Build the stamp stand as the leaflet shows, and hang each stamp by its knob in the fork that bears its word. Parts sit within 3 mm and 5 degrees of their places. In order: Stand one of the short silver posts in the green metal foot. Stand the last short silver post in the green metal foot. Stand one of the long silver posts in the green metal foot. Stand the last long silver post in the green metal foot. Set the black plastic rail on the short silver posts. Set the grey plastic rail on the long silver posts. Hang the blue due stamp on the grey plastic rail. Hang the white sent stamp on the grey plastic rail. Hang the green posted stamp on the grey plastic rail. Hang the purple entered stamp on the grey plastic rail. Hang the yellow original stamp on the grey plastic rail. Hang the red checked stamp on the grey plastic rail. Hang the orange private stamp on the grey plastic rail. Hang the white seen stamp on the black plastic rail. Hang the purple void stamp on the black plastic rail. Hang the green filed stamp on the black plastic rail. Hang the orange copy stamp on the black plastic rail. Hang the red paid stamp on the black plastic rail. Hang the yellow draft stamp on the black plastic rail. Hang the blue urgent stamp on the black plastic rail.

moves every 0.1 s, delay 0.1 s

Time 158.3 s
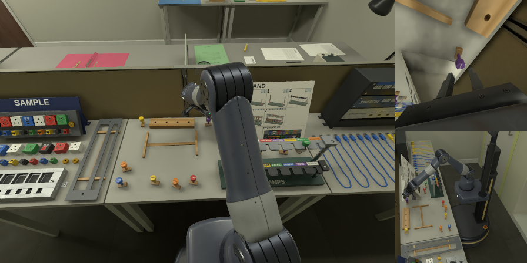C550 R518662409538586534432500573036e516559325 E497550

R502515499
R501512499
R500507499
hold
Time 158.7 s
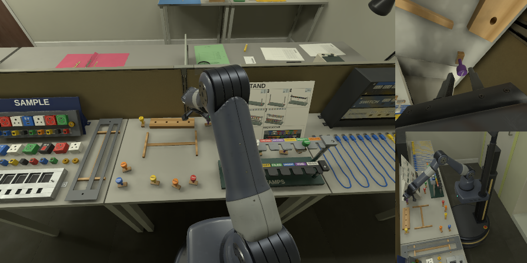C550 R518668409538586534432500574036e515562327 E497550

hold
R501499499500500500464
hold
hold
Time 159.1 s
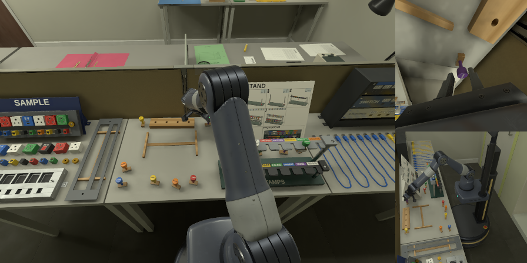C550 R518669409538586534432501574031e515563328 E497550

hold
hold
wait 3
R499488497
R497476493
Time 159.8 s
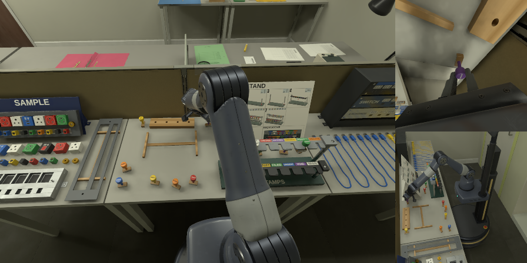C550 R518669409538586534432501574022e515563328 E497550

R494465483500501500500
R493458475500502500500
R495453469500503500500
R500453466500503500500
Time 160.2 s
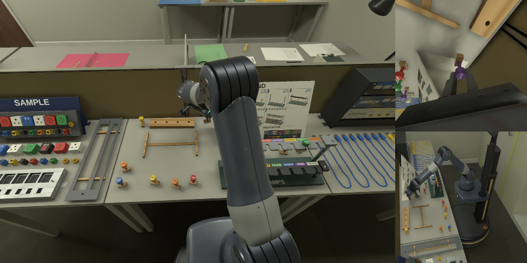C550 R515653401538586534434500575022e516553319 E497550

R506456464500503500500
R512458462500503500500
R519461460499503500500
R525465460499504500500
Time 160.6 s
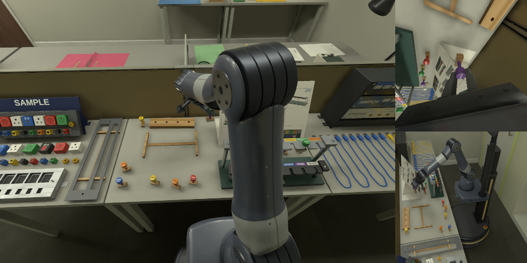C550 R518634385539586533437500577022e520539301 E497550

R530470461500504500500
R534473461500503500500
R538477461500503500500
R541480462499503500500
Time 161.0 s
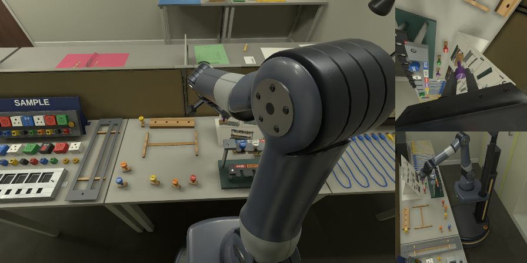C550 R534620366541586531441499581022e532529276 E497550

R543484464499503499500
R545487465500503499500
R545490466500503500500
R546493466499503500500
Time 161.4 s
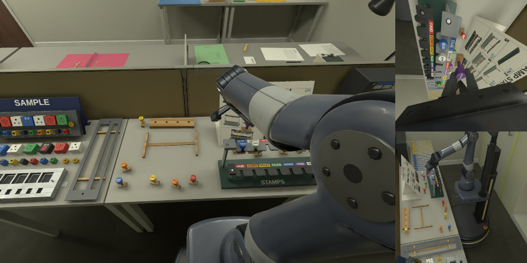C550 R552614350542586529444500583022e538527257 E497550

R548500466499503499500
R546508470500503499500
R543519475
R540530480500502500500
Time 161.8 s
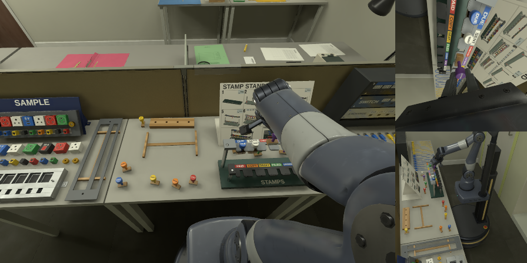C550 R570616338543586527447500585022e537528247 E497550

R530536490
R517535499
R508526504
R503513506
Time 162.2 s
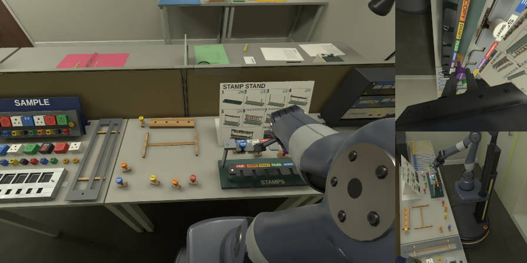C550 R581630334543586526448500586022e536527254 E497550

R501505505
hold
hold
hold
hold
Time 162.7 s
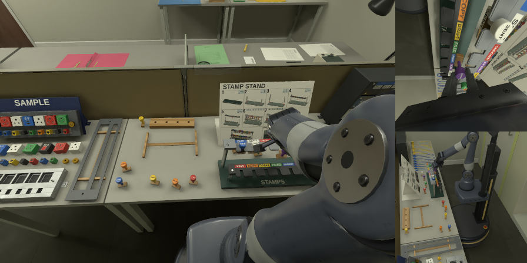C550 R581633336543586526448500585022e537527259 E497550

hold
R500500500
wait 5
R499501508
R499502516
R499502520
R499501519
R500503513
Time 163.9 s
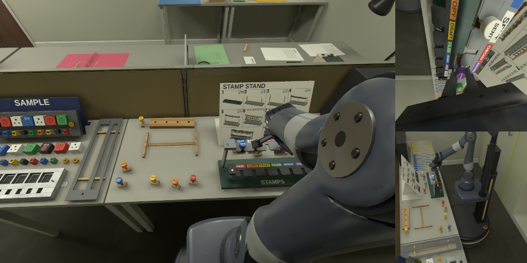C550 R581633341543586526448500586022e539527264 E497550

R500505505
R500504501
hold
hold
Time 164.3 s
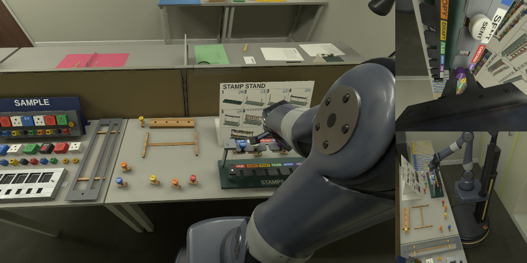C550 R581635345543586526448500586022e540528269 E497550

hold
R500500500500500500510
R500500500500500500509
hold
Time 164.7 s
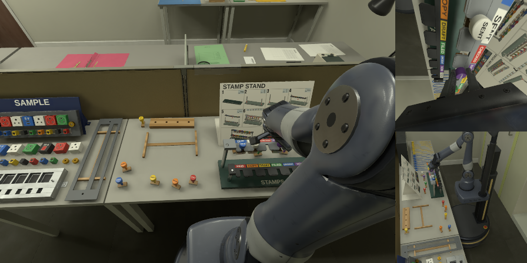C550 R581635345543586526448500585031e540528269 E497550

hold
hold
hold
R499489500
R496478502500500500505
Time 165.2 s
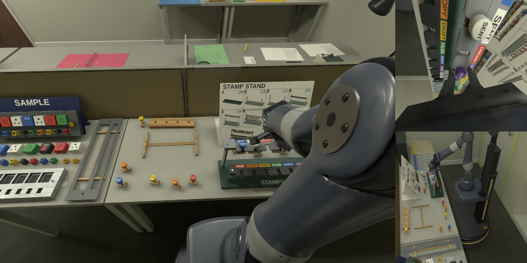C550 R581635345543586526448500585031e540528269 E497550

R484472506499503502500
R471473510497506505500
R457481514495510509500
R447490517494513512500
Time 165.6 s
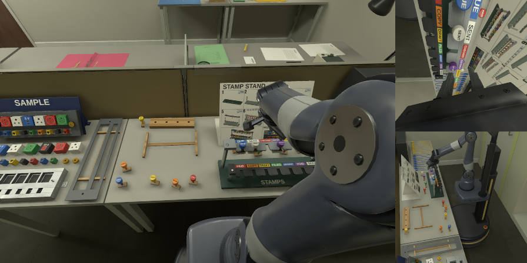C550 R571623348541589521454500589036e538527264 E497550

R442500518494515514500
R441506518495516516500
R442510518496516517500
R441513519496516518500
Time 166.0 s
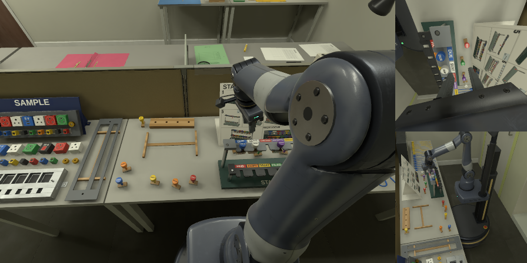C550 R543624357520598505478499598036e536529278 E497550

R442515519497516517500
R441516520499517517500
R441517521500517518500
R442517521501516517500
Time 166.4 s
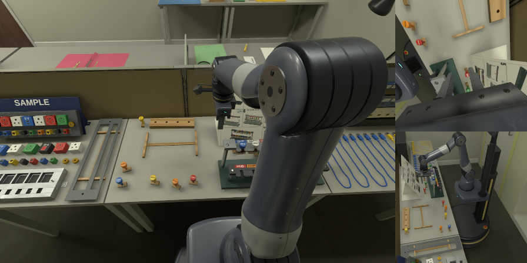C550 R520630365499600501499499600036e533532288 E497550

R443517522502515516500
R444517523502514515500
R446517523503513513500
R445517524503512512500
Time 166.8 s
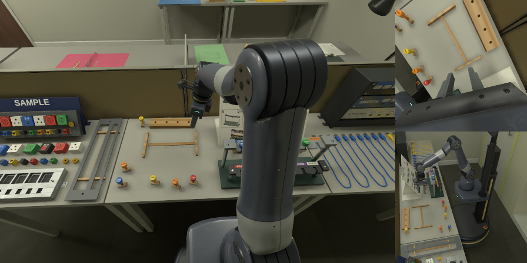C550 R495637375477597505521499598036e527537299 E497550

R445517525503511511500
R447517526504510510500
R448517526504509509500
R448518527504508508500
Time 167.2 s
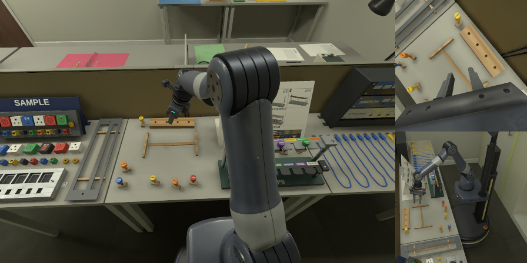C550 R471644386464592514535499593036e519544309 E497550

R449518527503506506500
R451517527503505505500
R451518528503505504500
R452518528502504504500
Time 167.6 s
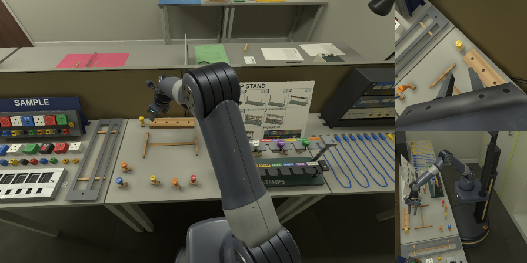C550 R448652398458589521543499590036e508556319 E497550

R455518526
R461516523
R475515515501501501500
R488514508
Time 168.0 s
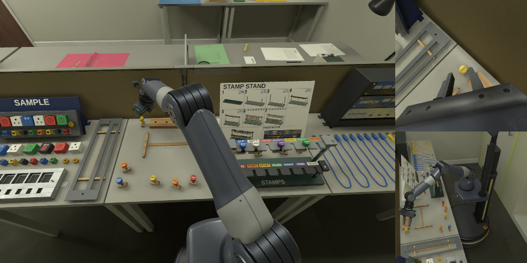C550 R429660409457587523546499589036e495577328 E497550

R497507503
R500502501
hold
hold
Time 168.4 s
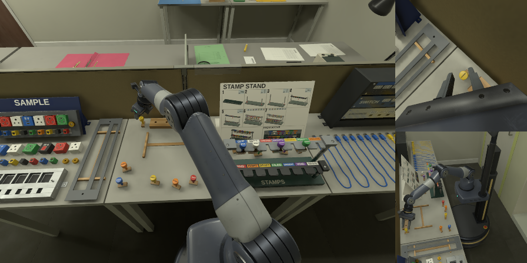C550 R427662410456587524546499589036e494579329 E497550

hold
hold
hold
R502498499
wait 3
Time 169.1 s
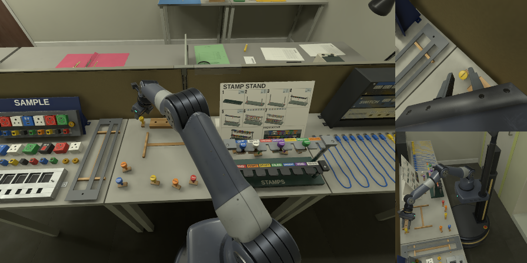C550 R428662410456587524546499589036e494579329 E497550

R502507499
R503515498
R502517498
R501512499
R501506500
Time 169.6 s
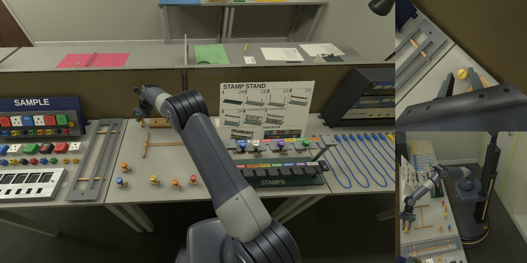C550 R428668410456587524546499589036e494582330 E497550

R501501500
hold
R501499499500500500464
hold
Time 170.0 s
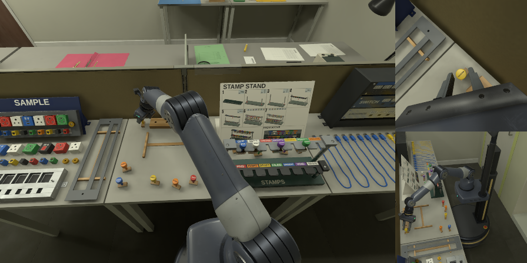C550 R428670410456587524546499589036e494582330 E497550

hold
hold
hold
hold
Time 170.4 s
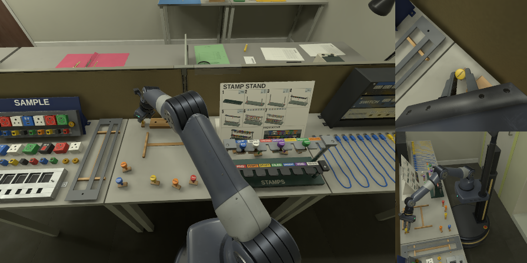C550 R428670410456587524546499589022e494582330 E497550

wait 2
R504490495500499500500
R509482490500497500500
R520477479501492500500
R530478469500488500500
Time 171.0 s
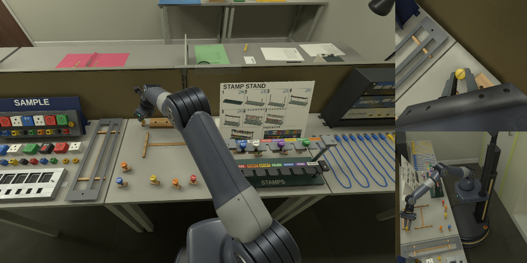C550 R431665407456587522543499590022e495578329 E497550

R536476463499486500500
R539476460499485500500
R540475459500485500500
R541476459500484500500
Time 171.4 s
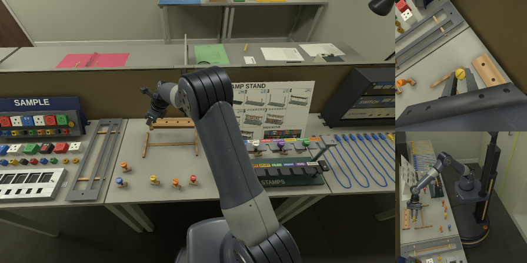C550 R447655391452587513523498597022e505560321 E497550

R541478460499484500500
R542478461499484500500
R544478461499484499500
R545479461499483499500
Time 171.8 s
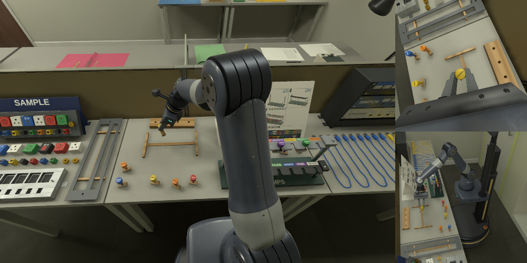C550 R464645373450587501499498600022e517546310 E497550

R544481462499483500500
R546481462500483500500
R547482463500483500500
R547484464499483499500
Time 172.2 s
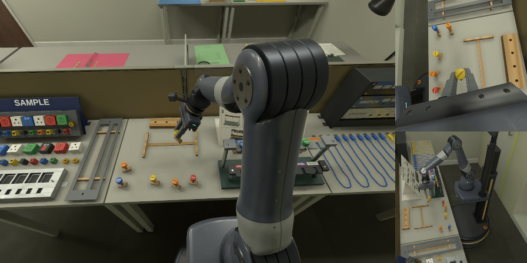C550 R484637357452587489475498597022e527537298 E497550

R549486464499482499500
R550487465499482500500
R552488466499482500500
R554490467499481499500
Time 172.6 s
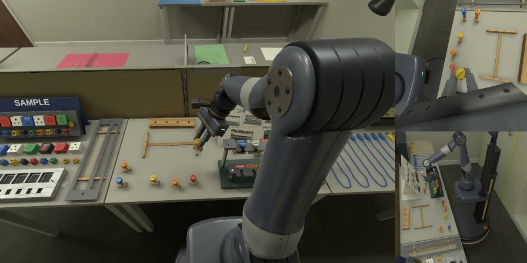C550 R505631341456587477451499587022e535532287 E497550

R555493469500481499500
R556495471500481499500
R557498476499482499500
R559500482499484499500
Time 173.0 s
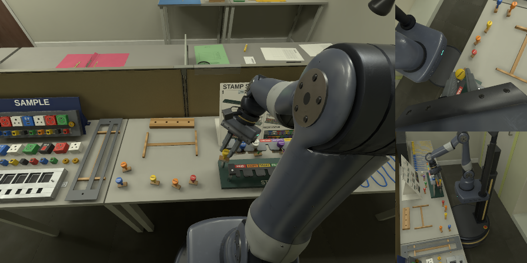C550 R529628328465587466429499570022e539529279 E497550

R561502490499486499500
R562503497499489499500
R561504503500492499500
R561505508500493499500
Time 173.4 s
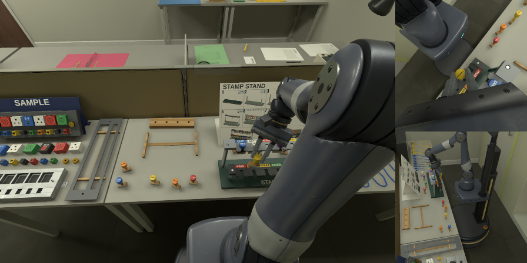C550 R555629324472587459417499556022e545530282 E497550

R560506512500495499500
R559506515500497499500
R555506516499498499500
R548506516
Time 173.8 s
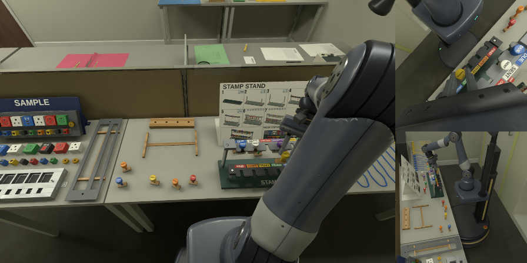C550 R582632330475587457414500550022e559537294 E497550

R534504514
R519502511
R507501507
hold
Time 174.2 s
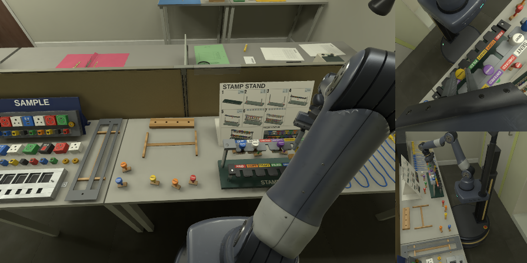C550 R592633334475587457413500550022e564541299 E497550

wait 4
R499500499
hold
R499499499
hold
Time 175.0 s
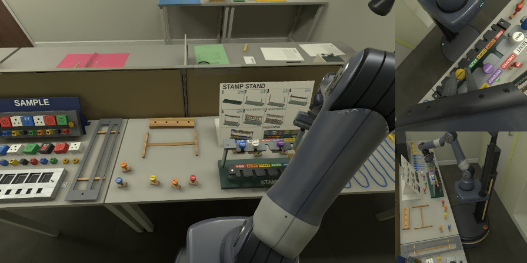C550 R592634334475587457413500550022e564541299 E497550

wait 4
R499500507501499500500
R499501516
R499501520500499500500
R499501519
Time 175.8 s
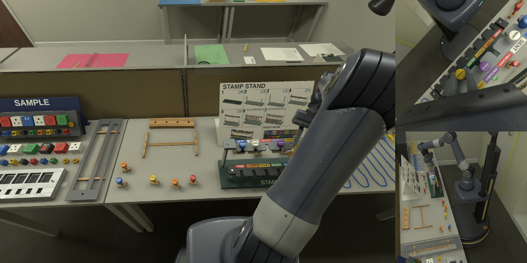C550 R592634339476587457413500549022e565543303 E497550

R499504513
R499506506
hold
hold
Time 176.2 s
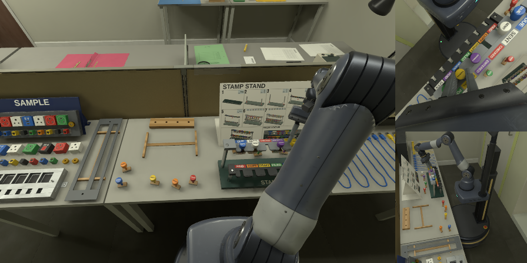C550 R591636344476587457413500549022e566545306 E497550

hold
R500500499500500500510
R500500499500500500509
hold
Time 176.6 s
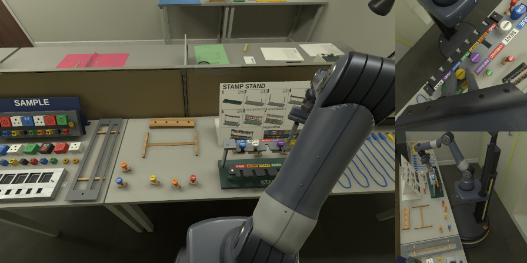C550 R591636344476587457413500549031e566545306 E497550

hold
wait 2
R499489499
R496478497500500500505
R485472491501500499500
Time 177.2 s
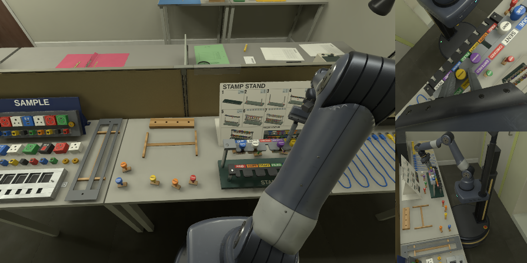C550 R591633344476587457413500549031e564544304 E497550

R473472485502499499500
R461480480505498498500
R452490478506497497500
R449500478507497496500
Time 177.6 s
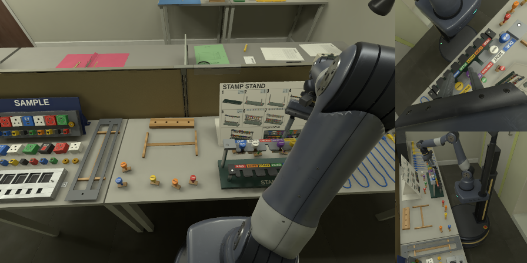C550 R577623337480590461412500547036e552534289 E497550

R449507480507497496500
R448511480507497497500
R449514481508497497500
R450517483508497497500
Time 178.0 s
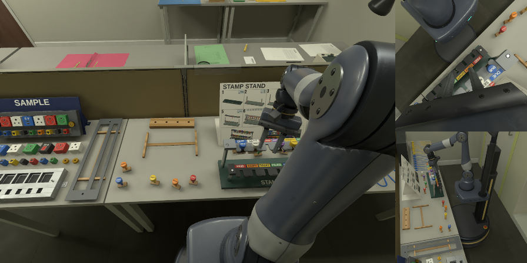C550 R557626330486594469410501543036e543529277 E497550

R450519486508497498500
R449522489508497498500
R450524492508497497500
R450527495508496497500
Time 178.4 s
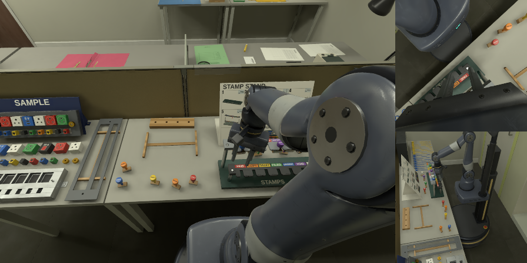C550 R535634324492598480408501538036e538527266 E497550

R451529498508497498500
R452532502508497499500
R454534505507497499500
R458534508507497498500
